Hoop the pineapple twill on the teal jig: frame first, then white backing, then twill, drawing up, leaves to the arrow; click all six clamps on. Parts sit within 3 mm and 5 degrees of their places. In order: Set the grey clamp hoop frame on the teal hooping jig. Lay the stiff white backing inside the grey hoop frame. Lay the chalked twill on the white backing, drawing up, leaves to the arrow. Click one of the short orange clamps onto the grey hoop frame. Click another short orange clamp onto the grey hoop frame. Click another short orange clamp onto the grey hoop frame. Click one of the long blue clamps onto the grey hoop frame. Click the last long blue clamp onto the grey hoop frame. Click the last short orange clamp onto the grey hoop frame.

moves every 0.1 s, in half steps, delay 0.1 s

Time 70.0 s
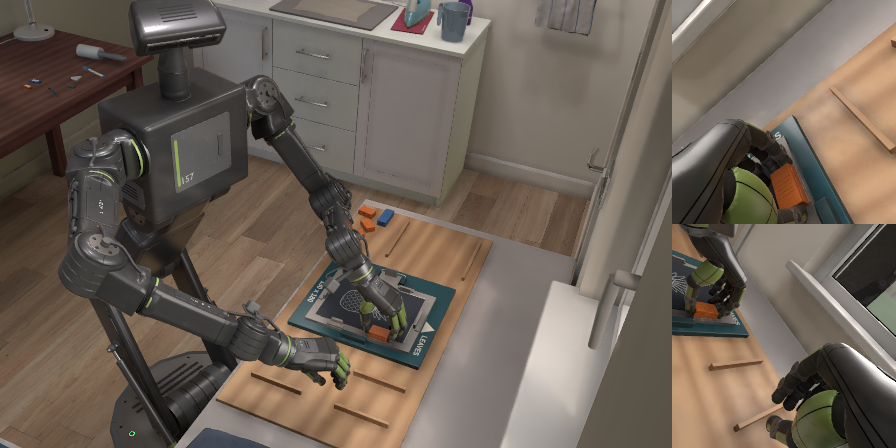C535 R508768496529595508592470524011t515533624i521560625m504560625r488561622l472562609e408691486 L538782544501600499410501544038t516480624i521427625m504427625r488434621l472432610e510753631

L492534511e499504507
L492538511
L491542512505500504500
L491544512
L489548513
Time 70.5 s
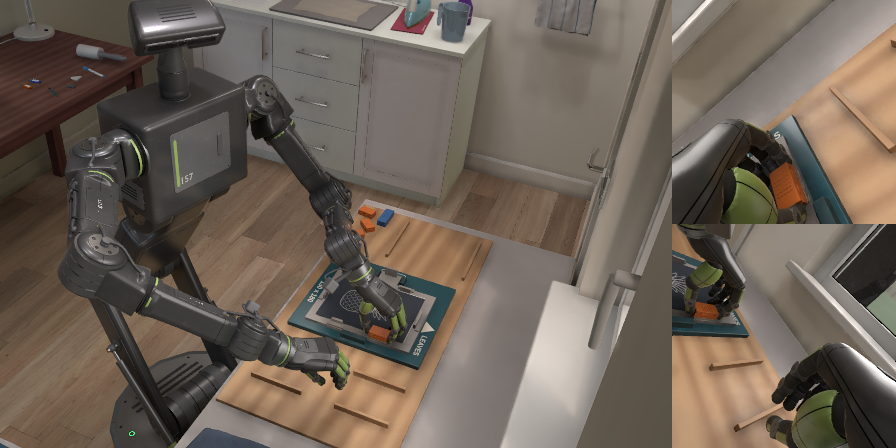C535 R508767496529595508592470524011t515533624i521560625m504560625r488561622l472562609e408691486 L538783544502600498410502544038t515479624i521426625m504426625r488434621l472432610e510753631

L501498502500500500500
hold
hold
Lt503467489i500518495
L499504503
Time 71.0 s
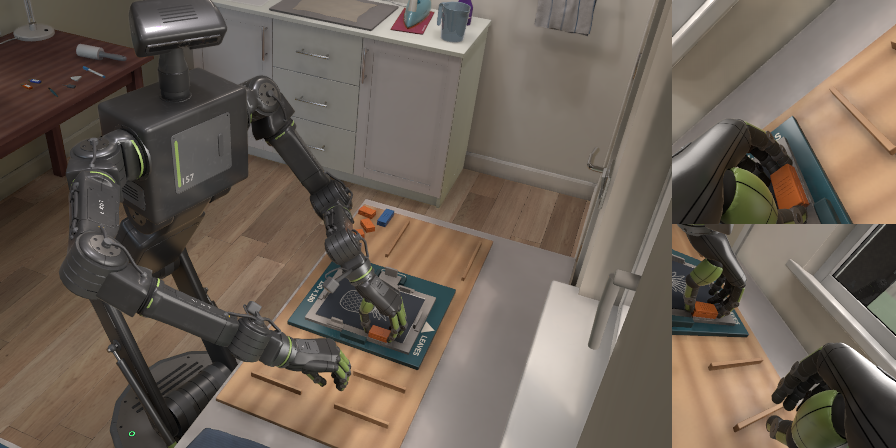C535 R508768496528596508592470524011t515533624i521560625m504560625r488561622l472562609e408691486 L538782544502600498410503544038t515480624i521427626m504427626r488434621l472432610e510753631

hold
Lt501482496i500510498m500506498
L499502503t500501500i499500500m500501500
L499500503t500502500i500498500m500498500r500498500l500498500
L499498503t500504500i500496500m500496500r500495500l500495500
L499490503t500510500i500490500m500490500r500488500l500484500
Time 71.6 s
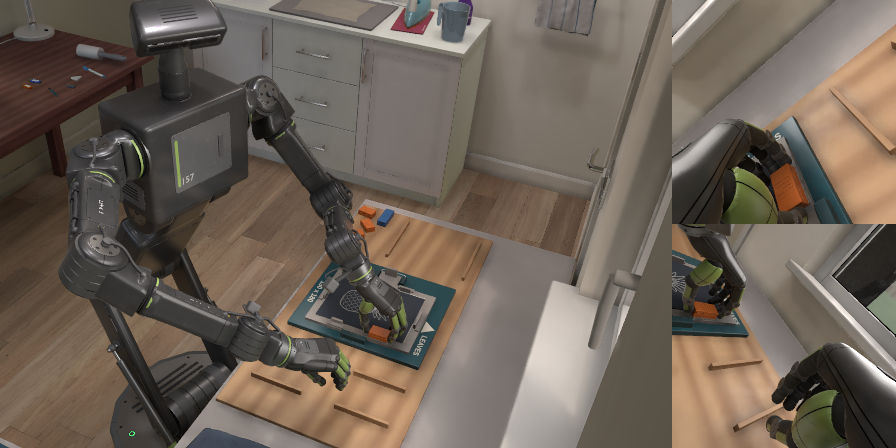C535 R508768496529596508592470524011t515533624i521560625m504560625r488561622l472562609e408691486 L538782544502600498410502544043t515482624i521424626m504425626r488433621l472431610e510753631

L499474503r500487500l501487500
L501462502t500505500i500496500m500496500r500489500l501491499
L499462503t500500501i500501500l500497499
L499472503t500499500
Lt500499500
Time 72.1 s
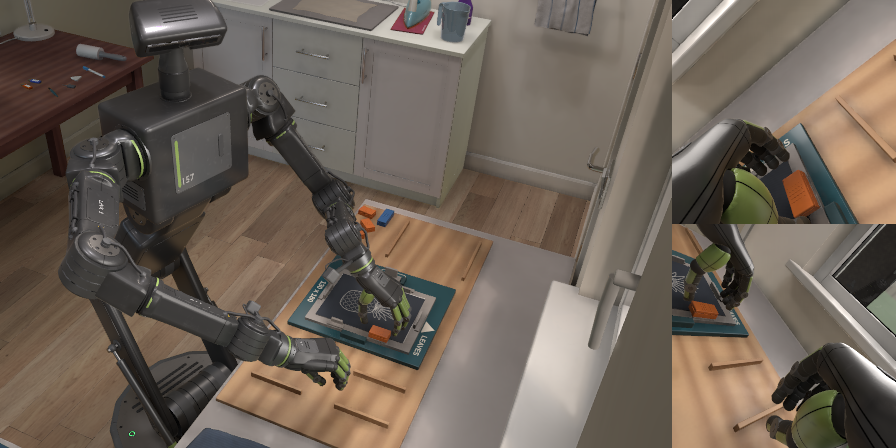C535 R508768496529595508592470524011t515533624i521560625m504560625r488561622l472562609e408691486 L538775544502600498410503544058t515490625i521417626m503417626r488418622l473415609e512751630

Lt500499500
hold
hold
B497497503
B489488512
B479476524
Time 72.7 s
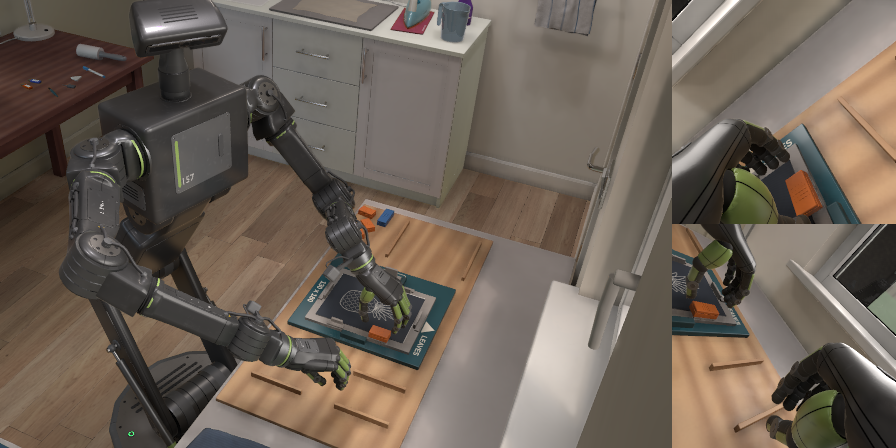C535 R508768496528596508592471525011t515533624i521560625m504560625r488561622l472562609e407691486 L538775545501600498410502544057t515489625i521417626m503417626r488417622l472415609e511751630

B472466532
B469462535
B471466532
B478475524
L513504502 B490487512
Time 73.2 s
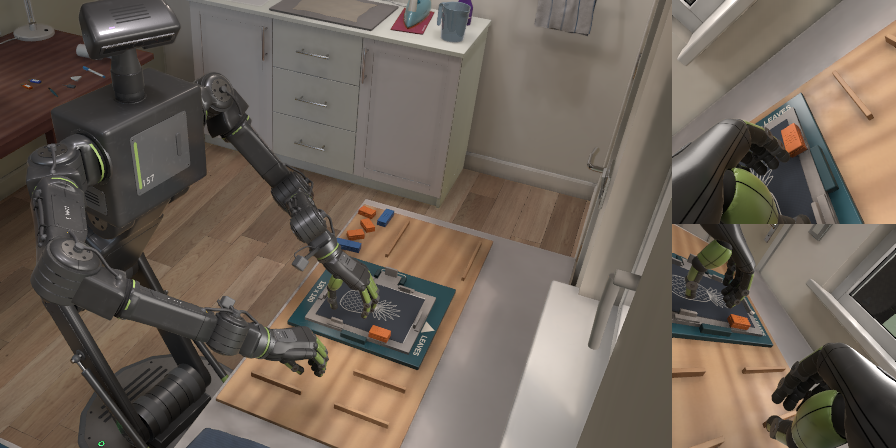C535 R496767503528595512588470536011t515533624i521560625m504560625r488561622l472562609e399691481 L520774555503600498406503533057t515489625i521417626m503417626r488417622l472415609e487751636

hold
hold
hold
hold
hold
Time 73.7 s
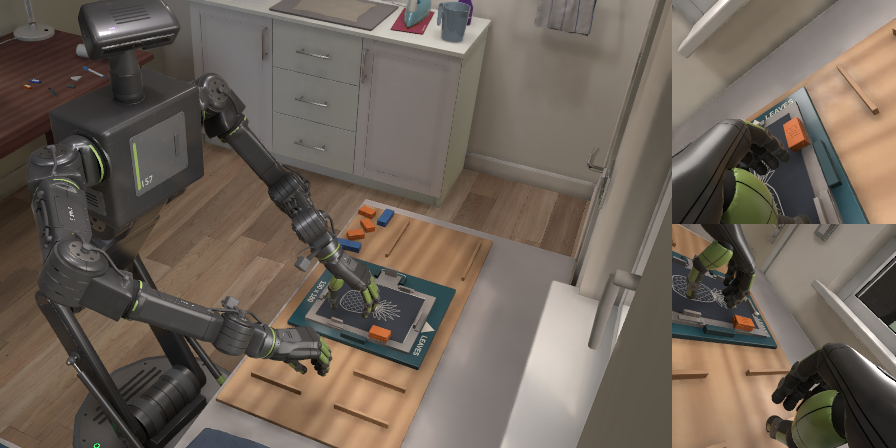C535 R498768504527596512588471537011t515533624i521560625m504560625r488561622l472562609e399691480 L522775556502600498405502531057t515489625i521417626m503417626r488417622l472415609e483751637

hold
hold
hold
hold
L501492515500504500500t500503500i500497500m501498500r500497500l500497500
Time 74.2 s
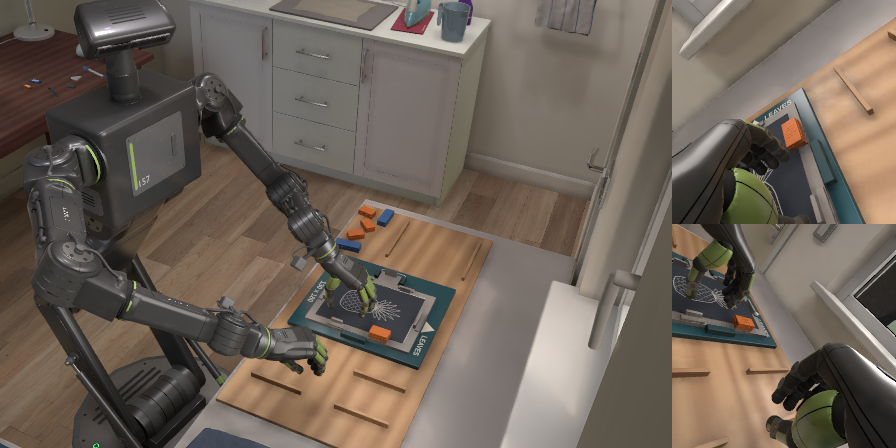C535 R497768504527595512588470537011t515533624i521560625m504560625r488561622l472562609e398691480 L520775556502600498405502532057t515489625i521417626m503417626r488417622l472415609e482751637

L502486533500510500500t500504500i500496500m501497500r500496500l500496500
L507490560500514500500r500496500
L513494584500518500500
L517498598501522502500
L519498606501524502500
